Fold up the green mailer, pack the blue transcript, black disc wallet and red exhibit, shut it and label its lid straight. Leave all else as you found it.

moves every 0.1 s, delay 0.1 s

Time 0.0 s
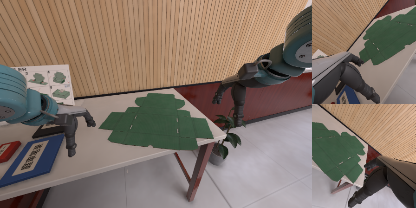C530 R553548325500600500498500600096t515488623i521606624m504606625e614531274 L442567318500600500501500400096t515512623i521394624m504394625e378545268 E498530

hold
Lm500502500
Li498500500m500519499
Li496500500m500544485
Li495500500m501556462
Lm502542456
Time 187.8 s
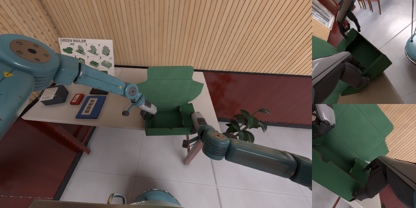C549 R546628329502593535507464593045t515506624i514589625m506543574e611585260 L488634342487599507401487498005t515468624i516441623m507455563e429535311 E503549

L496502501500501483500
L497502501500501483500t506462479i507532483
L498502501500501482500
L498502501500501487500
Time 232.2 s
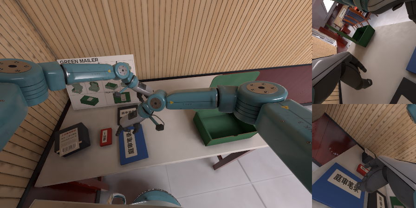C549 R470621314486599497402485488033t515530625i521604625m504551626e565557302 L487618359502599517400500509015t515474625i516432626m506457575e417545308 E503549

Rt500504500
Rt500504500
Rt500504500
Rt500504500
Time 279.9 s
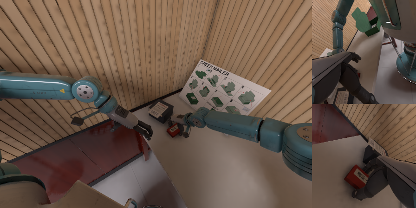C544 R528643346500600500440500580068t515506625i521588625m504589625e581560276 L475600312500600500402500521096t515529613i521378614m504377615e384537302 E522544

R500501500
Rt500502500i500497500m500497500
Rt500504500i500495500m500495500
hold
Rt500504500i500495500m500495500
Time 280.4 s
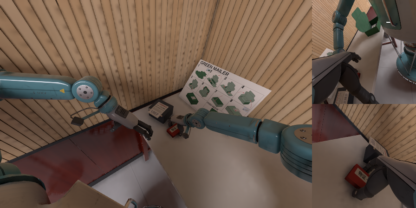C544 R528643346500600500440500580062t515507625i521584625m504585625e581561276 L475600312500600500402500521096t515529613i521378614m504377615e384537302 E522544

Rt500504500i500495500m500495500
Rt500504500i501495500m500495500
Rt500504500i501495500m500495500
Rt500504500i500495500m500495500
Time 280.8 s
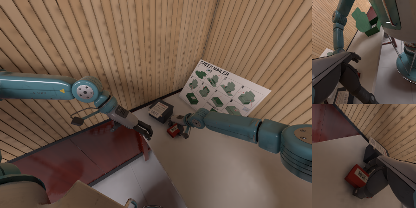C544 R528643346500600500440500580055t515510625i521580625m504580625e581561276 L475600312500600500402500521096t515529613i521378614m504377615e384537302 E522544

Rt500504500i500495500m500495500
Rt500503500i500498500m500499500
Rt500511499i500494499m500498499
Rt501519498i500490499m500496499
Rt501521497i499488498m500494499
Rt501522497i499486498m500492499
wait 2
R501480500m500492498e505482502
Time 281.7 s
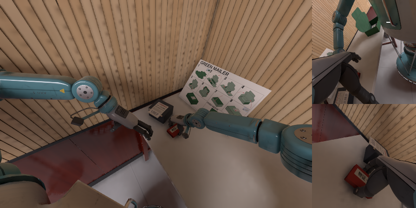C544 R528643346500600500440500580050t515513624i521577625m504578625e581561276 L475600312500600500402500521096t515529613i521378614m504377615e384537302 E522544

R500459499e511467502
R498448496e514462500
R496450491500499500500e514465498
R495451489500498500500e514467496
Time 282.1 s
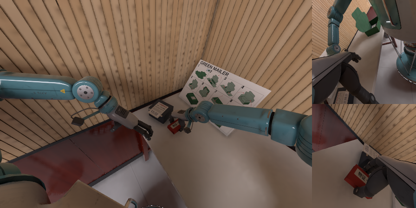C544 R528627344500600501440500580050t515513625i521577625m504577625e586547276 L475601312500600500402500521096t515529613i521378614m504377615e384537302 E522544

R494452487499498500500e511467495
R493453484499497500500e510467493
R492453481500497500500
R492454479499497500500
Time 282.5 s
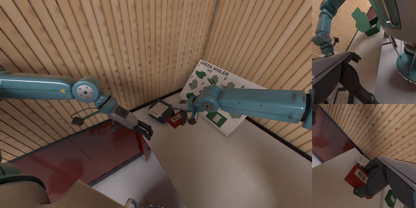C544 R525609339500600501437500578050t515513625i521577625m504577625e590536274 L475600312500600500402500521096t515529613i521378614m504377615e384537302 E522544

R492454480499497500500
R492455480499497500500e507472489
R491455479500496500500e504472489
R491454478500496500500e504474488
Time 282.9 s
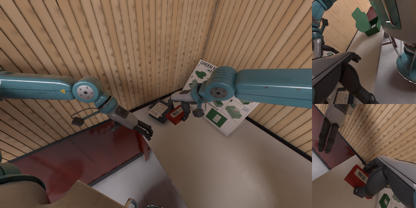C544 R522589330500600500434500575050t515513625i521577625m504577625e594523270 L475600312500600500402500521096t515529613i521378614m504377615e384537302 E522544

R491454479499497500500e503476488
R492456479499497500500e502478488
R492458481499497500500e501480489
R495473488e500487493
